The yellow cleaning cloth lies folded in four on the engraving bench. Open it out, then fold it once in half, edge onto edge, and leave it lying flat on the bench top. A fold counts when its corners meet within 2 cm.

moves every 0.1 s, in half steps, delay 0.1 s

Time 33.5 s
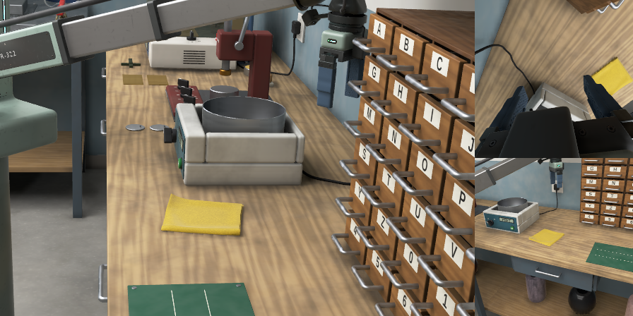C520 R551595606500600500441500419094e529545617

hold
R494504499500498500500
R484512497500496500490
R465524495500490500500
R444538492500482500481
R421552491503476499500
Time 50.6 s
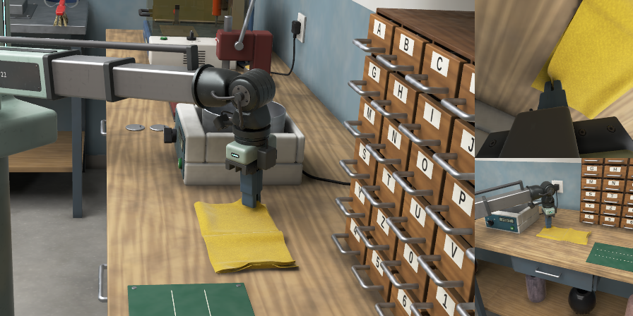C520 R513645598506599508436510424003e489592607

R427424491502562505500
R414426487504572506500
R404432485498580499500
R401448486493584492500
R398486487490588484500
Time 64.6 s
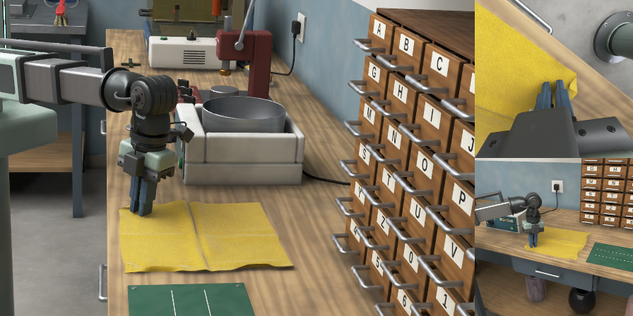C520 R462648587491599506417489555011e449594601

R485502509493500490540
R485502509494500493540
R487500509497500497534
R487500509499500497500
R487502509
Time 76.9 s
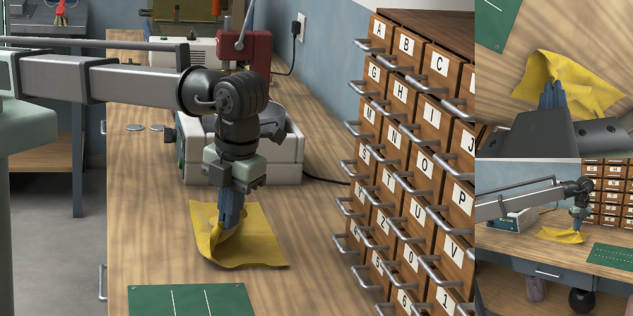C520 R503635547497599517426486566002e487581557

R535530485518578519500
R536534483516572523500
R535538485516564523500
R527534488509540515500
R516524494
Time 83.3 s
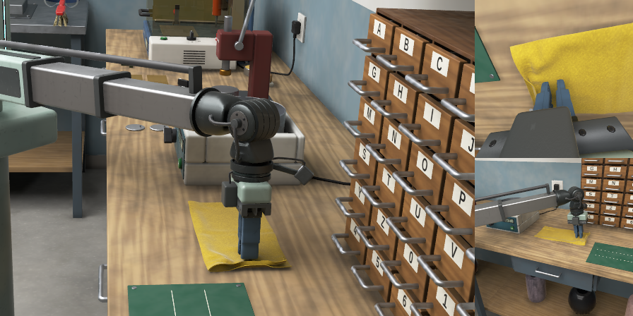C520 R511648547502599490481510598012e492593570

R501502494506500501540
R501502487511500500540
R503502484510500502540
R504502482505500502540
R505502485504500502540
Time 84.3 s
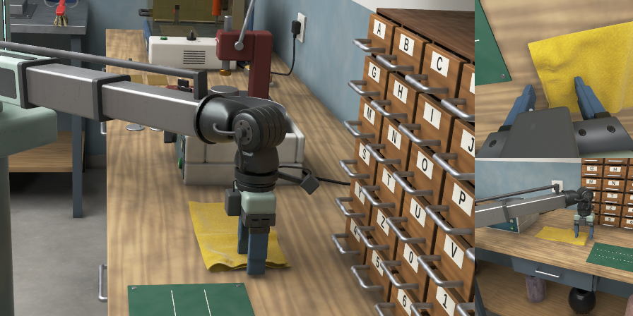C520 R512648541501600498481502598066e494593560

hold
R500486500
R499468506
R501446531
R504432559
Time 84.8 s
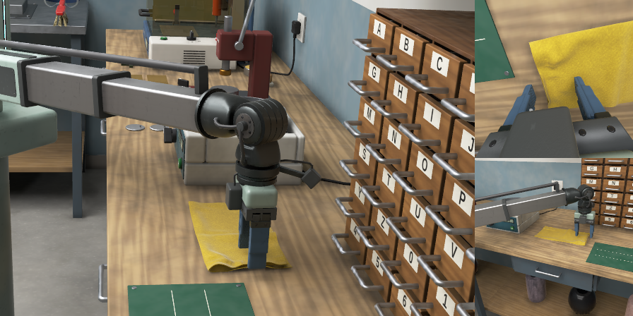C520 R512644542500600498481502598066e494591559

R505428586
R508430604500500500503
R506434613502500501500
R508432618
R506434613
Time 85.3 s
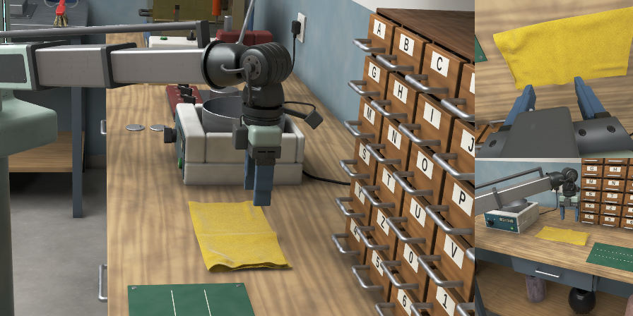C520 R514626566500600499481501598066e495575580

R507434611
R508434613503500499500
R508434613
R506440604
R505446595
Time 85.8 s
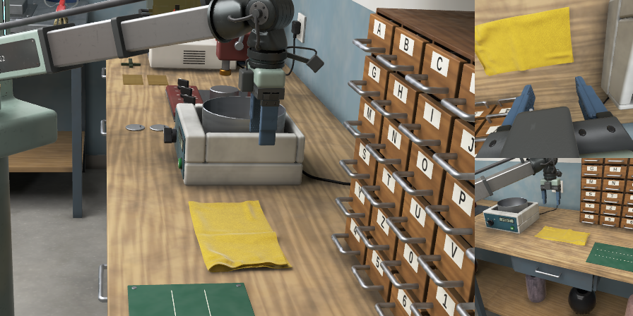C520 R516609595501600499481501598069e495560606

R504460568502500501500
R503476543
R503490519
R501496507
hold
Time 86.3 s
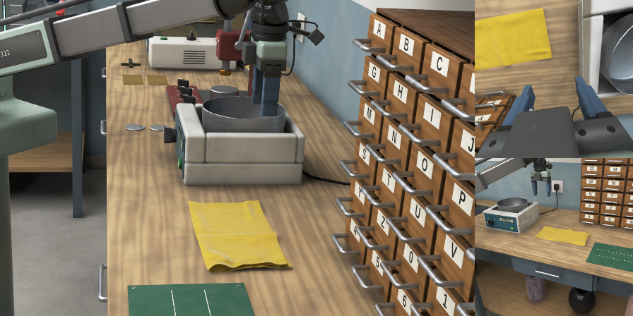C520 R516601608500600500481500598069e496552620

hold
hold
R500500500
hold
hold
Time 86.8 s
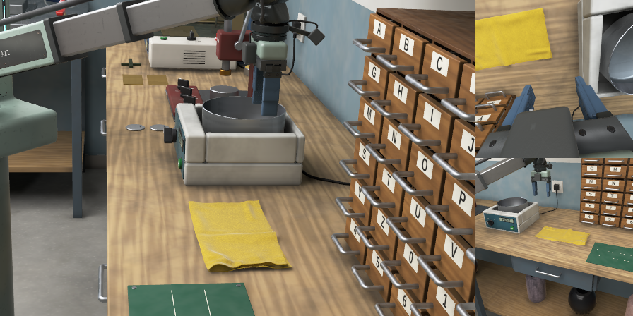C520 R516601608500600500481500598069e496552620

hold
hold
hold
hold
hold
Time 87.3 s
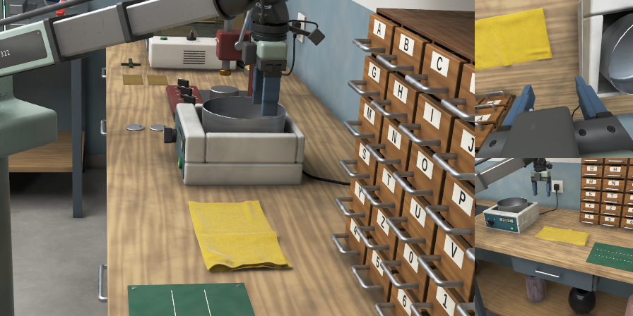C520 R516601608500600500481500598069e496552620

done
